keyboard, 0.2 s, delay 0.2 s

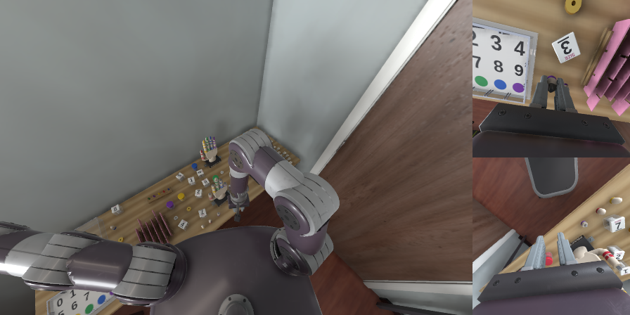R 12 789 284, 1 100 0, -99 1 -13, 26. L -534 877 56, 0 100 -1, 76 1 65, 18. Base. Camera 941, 0 79 61, 100 0 0

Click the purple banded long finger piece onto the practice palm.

L> d10 r29 w11 e6 x18
